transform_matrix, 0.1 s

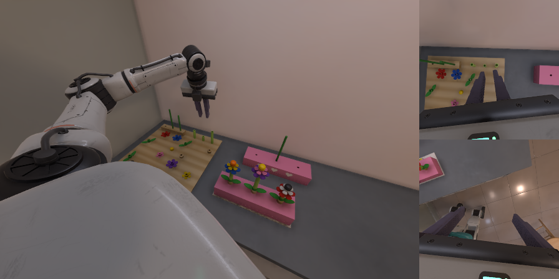R 366 -246 339, 0 0 -100, 0 -100 0, 128. L 478 545 209, 28 20 -94, 60 -80 1, 22. Base. Head 51 40. Camera 124 66 551, 48 60 -64, 78 -63 0
right matrix: 1.000 -0.002 0.000 0.366 -0.002 -1.000 0.001 -0.246 0.000 -0.001 -1.000 0.339; gripper: 0.128
left matrix: 0.753 0.596 0.278 0.478 0.563 -0.803 0.196 0.545 0.340 0.009 -0.940 0.209; gripper: 0.022
base: 0.000 0.000 0.000
head: 0.891 0.693

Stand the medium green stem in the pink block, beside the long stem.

right matrix: 1.000 -0.002 0.001 0.366 -0.002 -1.000 0.000 -0.246 0.001 0.000 -1.000 0.339
left matrix: 0.692 0.677 0.249 0.456 0.637 -0.736 0.229 0.597 0.339 0.000 -0.941 0.207
